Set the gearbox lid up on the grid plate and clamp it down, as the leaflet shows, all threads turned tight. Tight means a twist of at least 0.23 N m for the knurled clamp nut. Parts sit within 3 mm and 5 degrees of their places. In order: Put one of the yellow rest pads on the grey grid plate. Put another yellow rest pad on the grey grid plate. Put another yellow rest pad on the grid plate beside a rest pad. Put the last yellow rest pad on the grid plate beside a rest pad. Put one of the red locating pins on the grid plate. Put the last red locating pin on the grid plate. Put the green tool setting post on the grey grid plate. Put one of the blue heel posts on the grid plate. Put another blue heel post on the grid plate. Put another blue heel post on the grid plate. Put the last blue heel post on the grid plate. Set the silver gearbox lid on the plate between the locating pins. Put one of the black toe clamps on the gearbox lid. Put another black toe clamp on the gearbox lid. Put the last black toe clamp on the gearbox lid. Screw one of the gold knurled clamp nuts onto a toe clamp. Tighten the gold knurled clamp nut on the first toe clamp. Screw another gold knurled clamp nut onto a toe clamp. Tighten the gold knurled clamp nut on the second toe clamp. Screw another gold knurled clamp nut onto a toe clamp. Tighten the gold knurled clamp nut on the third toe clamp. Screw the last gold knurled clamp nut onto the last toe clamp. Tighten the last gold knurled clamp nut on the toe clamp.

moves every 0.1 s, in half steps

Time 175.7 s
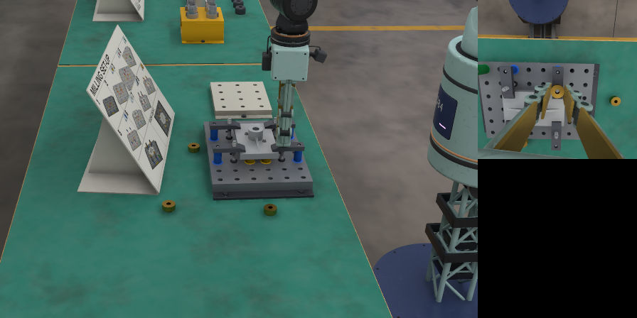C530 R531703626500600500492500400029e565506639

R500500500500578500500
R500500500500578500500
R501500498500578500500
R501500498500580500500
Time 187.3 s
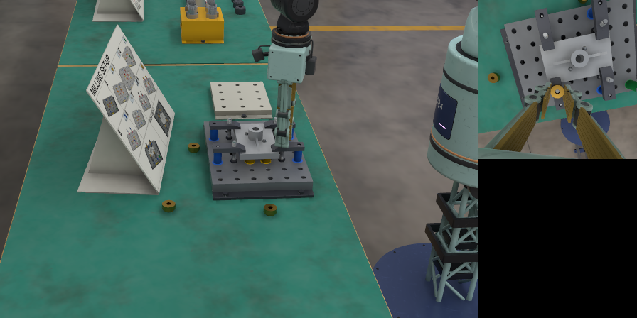C530 R532704626500600500530500595028e565506639

R498502499500580500500
R498502499500578500500
R498502499500578500500
R498502499500578500500
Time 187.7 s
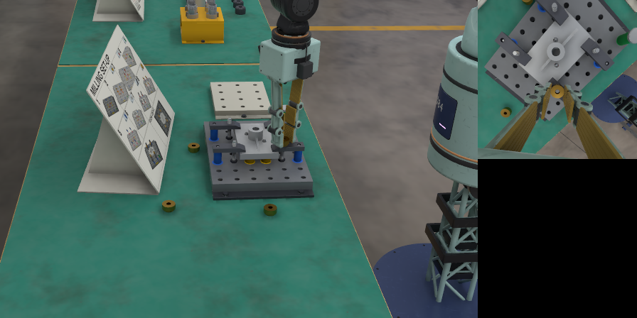C530 R532704626500600500580500560028e565506639

R498502499500578500500
R498502499500578500500
R498502499500580500500
R500502500500580500500
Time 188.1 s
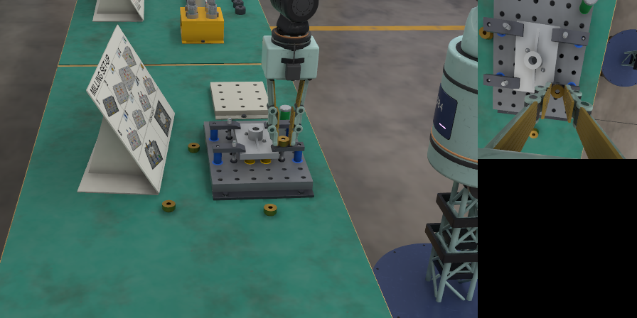C530 R532704625500600500600500503028e564507639

R500502500500578500500
R500502500500578500500
R500502500500578500500
R500502500500578500500
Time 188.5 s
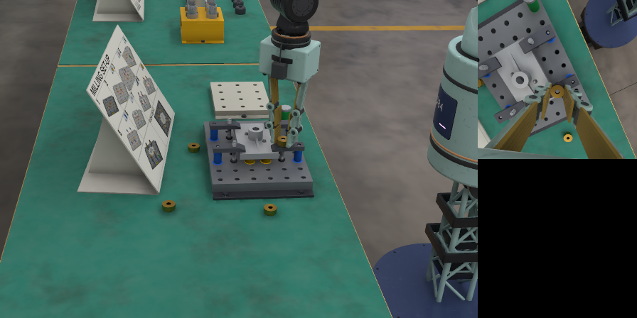C530 R532704626500600500584500445028e564507639

R500502500500578500500
R500502500500564500500
R500502500500532500500
hold
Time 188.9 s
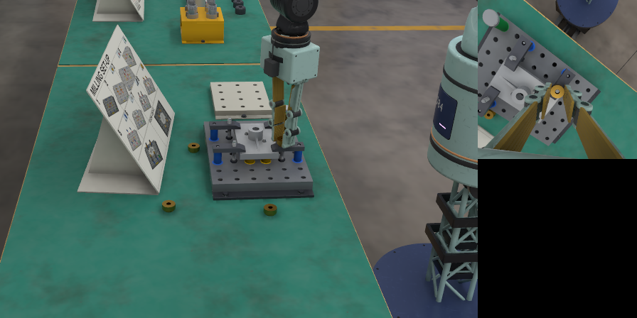C530 R532704626500600500558500418028e564507639

hold
R500502500500500500510
R500502500500500500509
hold
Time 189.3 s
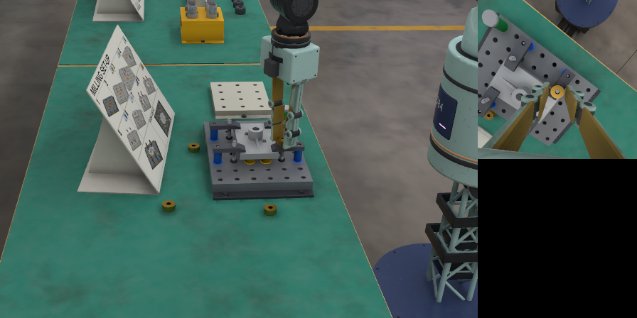C530 R532704626500600500557500418038e564507639

hold
R500500500500494500500
R500500500500468500500
R500500500500438500500
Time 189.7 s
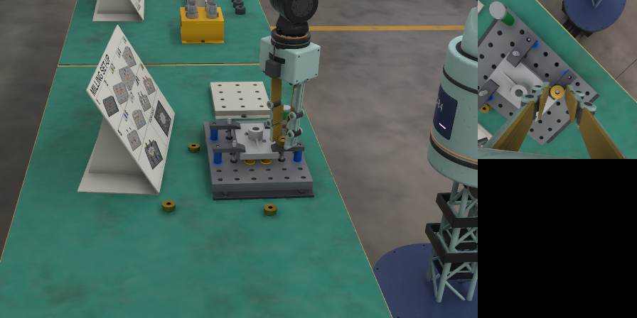C530 R532704626500600500571500429038e564507639

R500498500500422500500
R500498500500420500500
R500500500500420500500
R500500500500420500500
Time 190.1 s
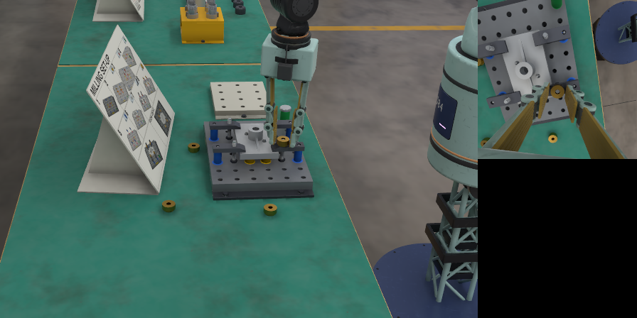C530 R532704626500600500599500484038e564507639

R500500500500422500500
R500500500500422500500
R500500500500420500500
R500500500500420500500
